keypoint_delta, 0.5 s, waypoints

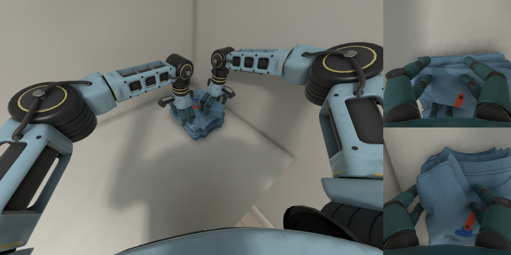R 102 416 470, -5 100 -4, -79 -6 -61, 84, tips 18 -50 131, 19 50 131, -19 50 131, -19 -50 131. L -39 409 393, 0 100 0, -51 0 86, 54, tips 19 35 131, 19 -35 131, -19 -35 131, -19 35 131. Base. Camera 1277, 0 77 63, 100 0 0

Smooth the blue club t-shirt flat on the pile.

R503499502490502494497496499t500499500i500500500m500500501r500499501 L499501499497499504501499496t500501499i500501500m500501500r500500500
